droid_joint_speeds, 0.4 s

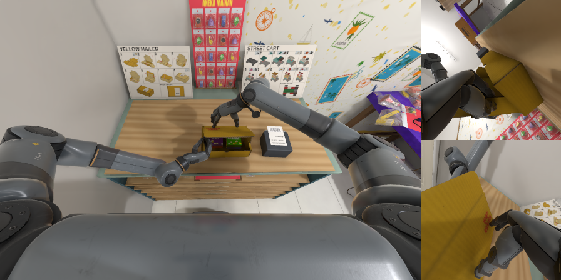R joints 43 48 -48 103 84 -64 -35, 539 -72 138, 0 -1 -100, 10 100 -2, 94, tips 17 -8 123, 29 102 125, 6 102 125, -18 102 121. L joints 54 55 -112 104 -85 -54 57, 461 32 113, 99 -17 -1, 17 98 8, 0, tips 16 -39 123, 24 -53 124, 6 -52 124, -13 -51 119. Torso joints 766. Base. Head 0 58. Camera 119 0 666, 53 0 -85, 0 -100 0

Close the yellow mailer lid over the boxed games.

[-0.03, 0.03, 0.01, 0.03, 0.04, -0.02, -0.08, 0.03, 0.000, 0.000, 0.000, 0.000, 0.000, 0.000, 0.000, 0.000, 0.000, 0.000, 0.000, 0.000, 0.00, 0.00, 0.00, 0.00, 0.00, 0.00, 0.00, 1.00, -0.008, 0.066, 0.029, 0.005, -0.062, 0.034, 0.000, -0.013, 0.006, -0.003, -0.020, 0.012, 0.000, 0.000, 0.000, 0.000, 0.00, 0.00]
